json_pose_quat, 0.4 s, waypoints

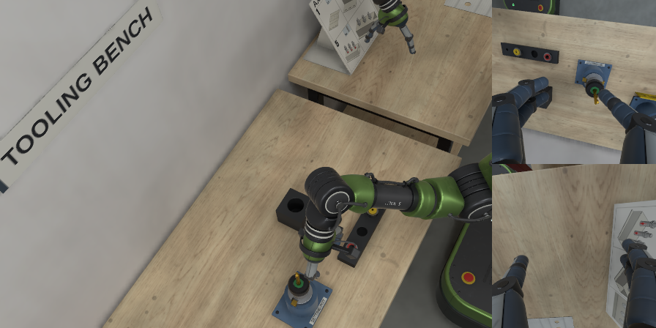R 659 -181 141, 0 0 -100, 100 0 0, 126, tips 0 -75 146, 12 74 147, -12 74 147. L 470 614 280, 0 -15 -99, -4 99 -15, 70, tips 0 44 146, 12 -43 147, -12 -43 147. Base. Camera 232 1002 1373, 40 -39 -83, -83 -53 -15
{"right": {"position": [0.659, -0.181, 0.141], "rotation": [0.001, -0.707, -0.707, 0.002], "gripper": 0.126, "thumb": [0.000, -0.075, 0.146], "index": [0.012, 0.074, 0.147], "middle": [-0.012, 0.074, 0.147]}, "left": {"position": [0.470, 0.614, 0.280], "rotation": [0.002, 0.021, -0.997, 0.074], "gripper": 0.070, "thumb": [0.000, 0.044, 0.146], "index": [0.012, -0.043, 0.147], "middle": [-0.012, -0.043, 0.147]}, "base": [0.000, 0.000, 0.000]}

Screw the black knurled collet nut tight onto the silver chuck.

{"done": true}
